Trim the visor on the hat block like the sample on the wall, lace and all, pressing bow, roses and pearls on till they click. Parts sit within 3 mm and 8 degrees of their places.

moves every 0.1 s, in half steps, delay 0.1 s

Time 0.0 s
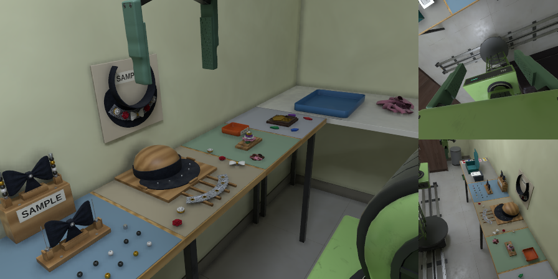C523 R492525353500600500569500572104e544372302

hold
B500496495
B500486482
B500473465
B501461449
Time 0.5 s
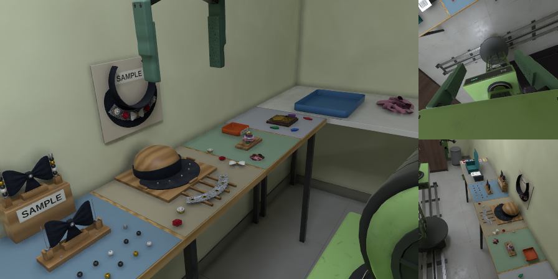C523 R497525358501600500572500569104e546372304

B503453438
B505450433
B507450434
B509455440
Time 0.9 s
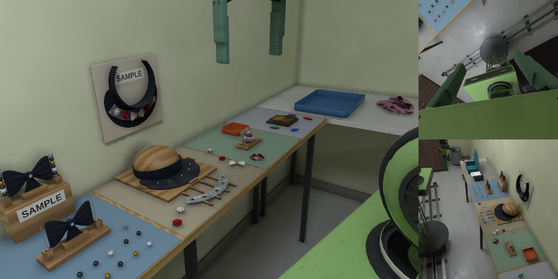C523 R523525386500600500583500555104e560372322

B510465451
B507477466
B503489484
hold
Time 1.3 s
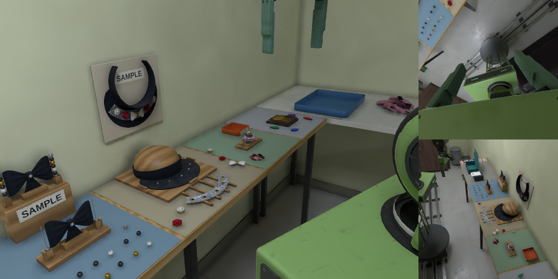C523 R543525404500600499590500544104e573372337

hold
hold
hold
hold
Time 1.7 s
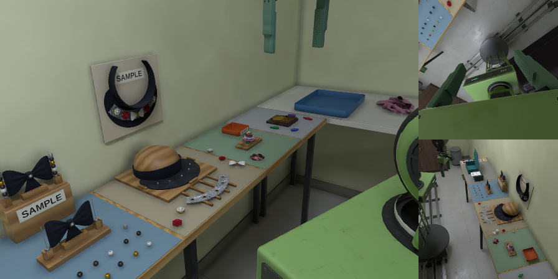C523 R542525404500600500590500544104e574372338

hold
R500504500
R500514500e500514500
R500524500e501526497
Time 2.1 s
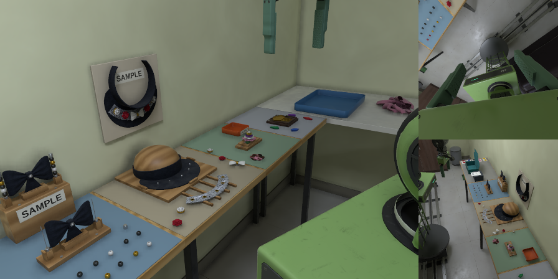C523 R542525404500600500590500544104e573372338

R500534500e503536496
R500542500e499540503
R500554500e495544512
R500550500e496542509
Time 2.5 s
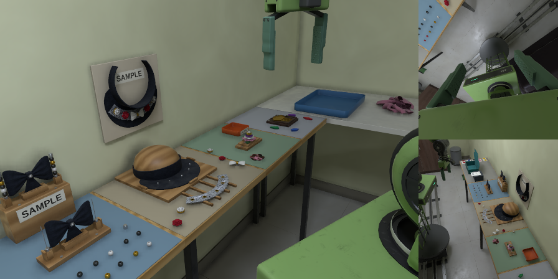C523 R542534404500600500590500544104e573379338

R500544500e499542503
R500540500e500542500
R500538500e501542497
R500540500e501542497
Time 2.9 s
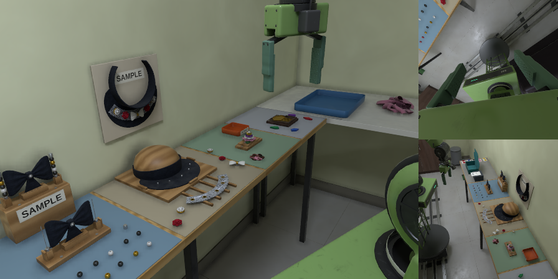C523 R542544404500600500590500544104e573388340

R500542500e500542500
R500540500e502542499
R500540500e500542500
R500538500e501542497
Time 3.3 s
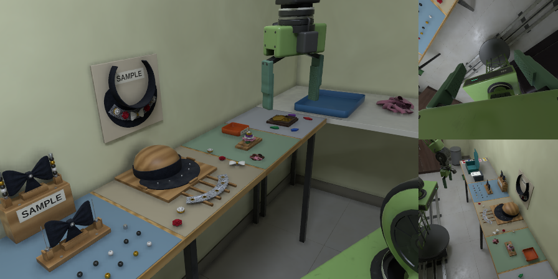C523 R542552404500600500590500544104e573397339

R500544500e498542501
R500544500e499542503
R500540500e500542500
R500540500e501542497
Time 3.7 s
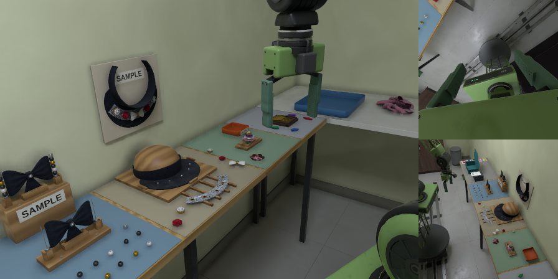C523 R542562404500600500590500544104e573406340

R500542500e502542499
R500540500e501542497
R500538500e501540497
R500534500e504540494
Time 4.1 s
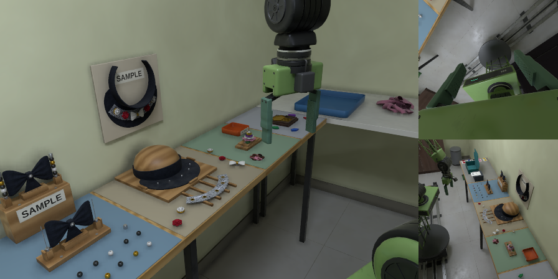C523 R542570404500600500590500544104e573415339

R498526501e505538488
R500514500e504522491
hold
hold
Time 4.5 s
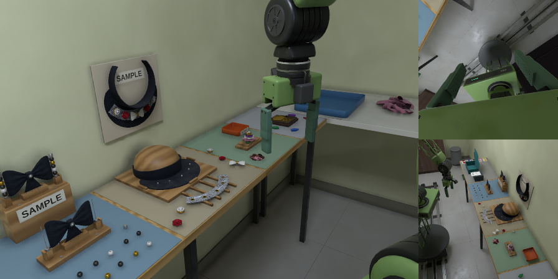C523 R542575404500600500590500544104e574422337

hold
hold
R480508519500510500460
R459518539500522500460
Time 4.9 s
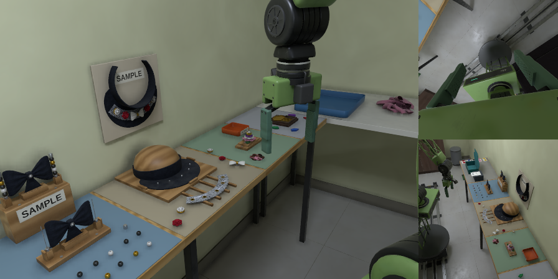C523 R542575404500600500590500543104e574422338

R441530557500530500460
R437532561500534500460
R435536562500534500463
R436540564501534502500
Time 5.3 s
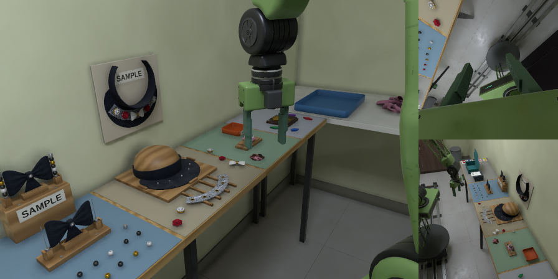C523 R530581416501600499598499522063e564424353

R437542561502536504500
R437544561501536502500
R438548558502536504500
R439550558503534505500
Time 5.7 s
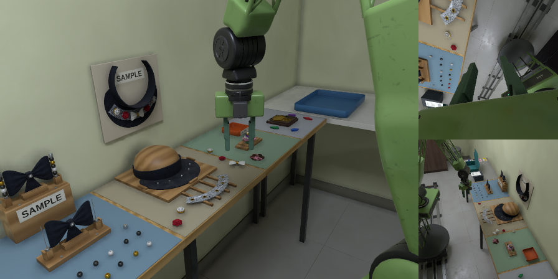C523 R516590429500600500600500495047e551430372

R441552557503534505500
R441554557503536505500
R442558554503536505500
R444558553503534505500
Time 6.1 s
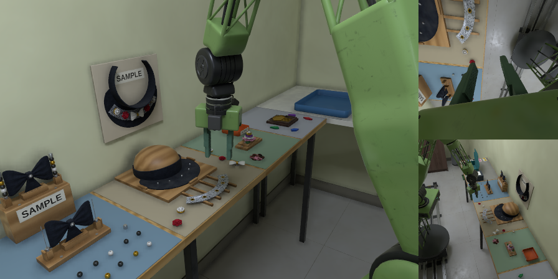C523 R503601441496600502595504469047e539438389

R444560553502534504500
R447558551502534504500
R458546541502526504500
R472530528502518504500
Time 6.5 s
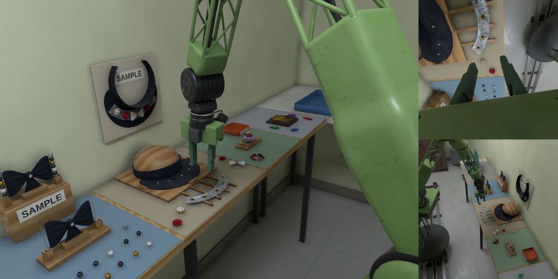C523 R492614452495600503584506447047e527448404

R484516517502510504500
R491510509501506502500
hold
hold
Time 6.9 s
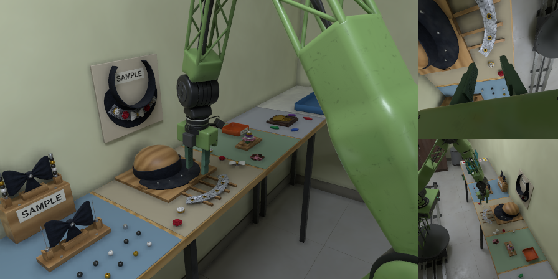C523 R488617456494600504580508441047e523452409

R500500500
hold
hold
hold
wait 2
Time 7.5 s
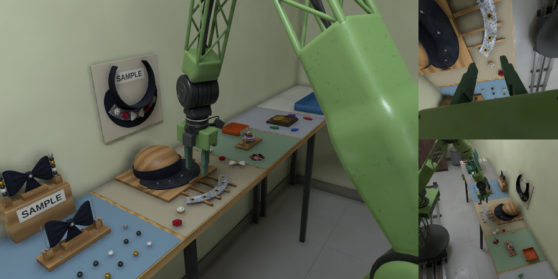C523 R488617456493600505580508441047e523452409

hold
R499500498
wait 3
R517524516
R535548534
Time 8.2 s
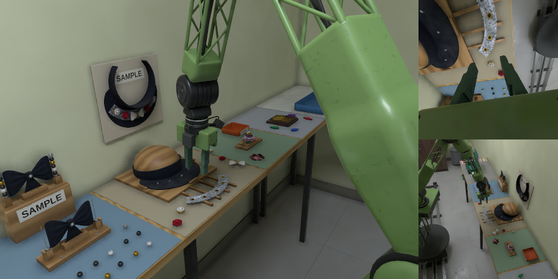C523 R488617456493600505580508441047e523452409

R549570547
R553572547
R545560540
R531542529
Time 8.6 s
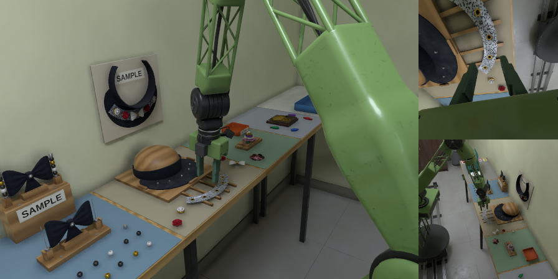C523 R497630464493600504580508441047e524460423

R517524516
R512514510
R506506504
hold
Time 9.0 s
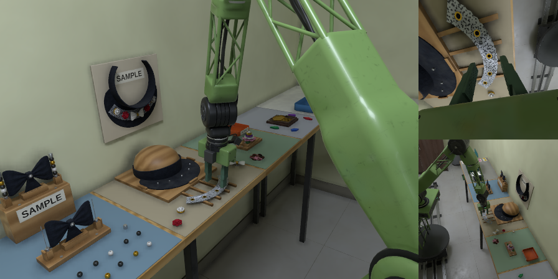C523 R502637469493600504580508441047e525465430

hold
hold
R500520500
R498540501
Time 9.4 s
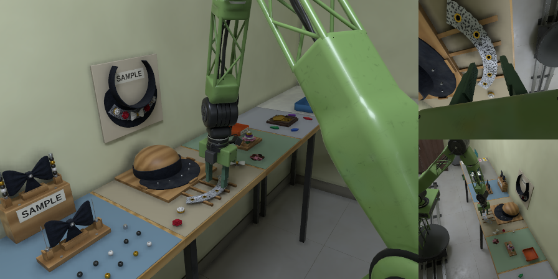C523 R503637469493600505580508441047e525465430

R498544501
R500530500
R502514499
R500506500
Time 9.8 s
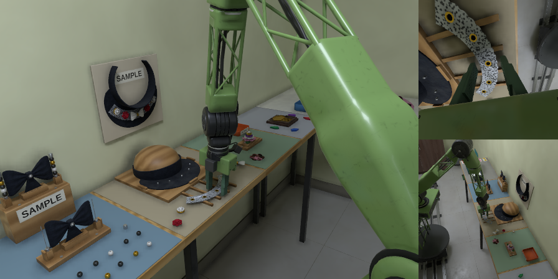C523 R502644469493600505580508441047e522471435

hold
R500502500500500500460
R500502500500500500460
R500500500500500500460
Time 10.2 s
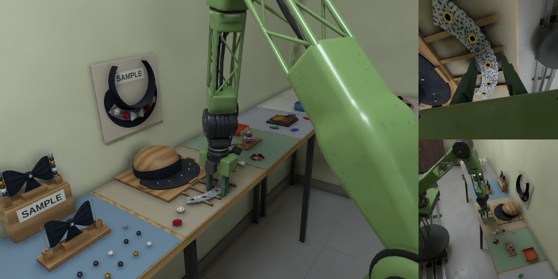C523 R502645469493600505580508441045e522472436

R500498500500500500464
hold
R500500500
hold
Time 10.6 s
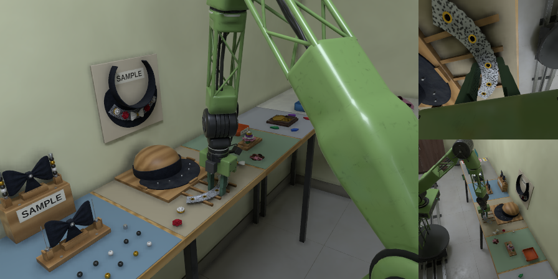C523 R502645469493600505580508441035e522472436

hold
R487480509
R471462522
R455460532
R443472542
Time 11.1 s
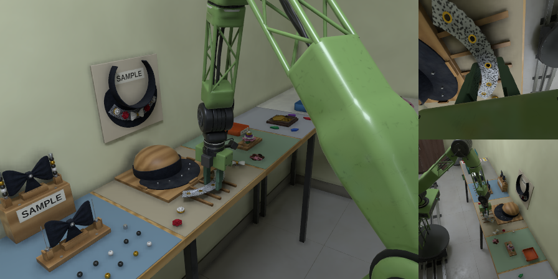C523 R498640472494600505580508441035e522469433

R431482553
R423490557
R437496548
R456498533
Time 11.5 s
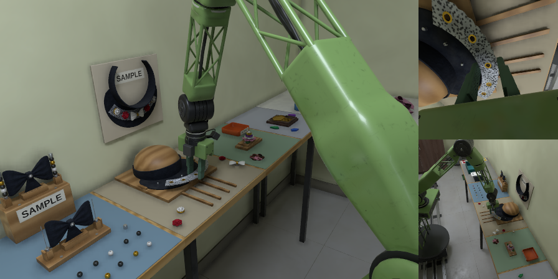C523 R484637483494600504580507441035e517471432

R474498520
R485500510
hold
R498500501
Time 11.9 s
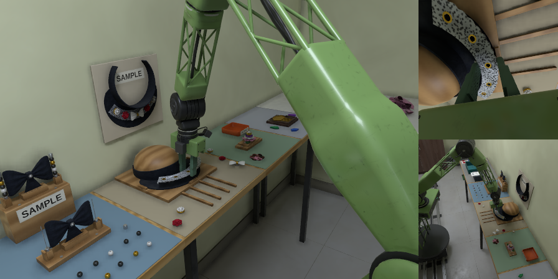C523 R479637486494600505580508441035e513474434

hold
hold
hold
R485504510
R470510520
